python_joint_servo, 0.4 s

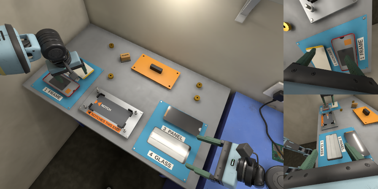R joints 44 9 -29 70 76 -86 99, 459 -10 106, -22 79 -57, 97 26 -1, 88. L joints 14 66 -21 94 56 -73 85, 357 541 47, 6 12 -99, -94 33 -2, 94. Torso joints 500. Base. Camera 276 80 624, 35 30 -89, 70 -71 4
right.servo_j([0.767, 0.152, -0.511, 1.215, 1.334, -1.501, 1.731])
right.gripper.move(0.088)
left.servo_j([0.241, 1.149, -0.367, 1.635, 0.972, -1.268, 1.490])
left.gripper.move(0.094)
torso.move(0.500)
base.move(0.000, 0.000, 0.000)

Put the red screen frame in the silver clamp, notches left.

right.servo_j([0.768, 0.152, -0.511, 1.214, 1.334, -1.502, 1.730])
left.servo_j([0.042, 1.215, -0.217, 1.633, 1.167, -1.218, 1.888])
